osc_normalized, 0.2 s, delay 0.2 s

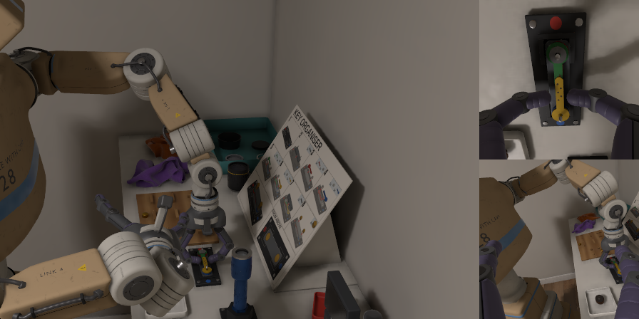R 384 -162 1131, -29 95 -7, 91 26 -33, 126, tips 0 -74 146, 0 74 147. L 462 110 838, 1 -3 -100, 97 25 0, 16, tips 0 16 131, 0 -16 130. Base. Camera 587 -1134 1716, -4 90 -44, 100 6 3

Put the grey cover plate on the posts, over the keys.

[0.001, -0.002, -0.001, 0.000, 0.000, 0.000, -1.00, 0.000, 0.000, 0.000, 0.000, 0.000, 0.000, -0.011, 0.061, 0.088, 0.020, -0.095, 0.013, 0.54, 0.000, 0.000, 0.000, 0.000, 0.000, 0.000, 0.000, 0.000, 0.000]
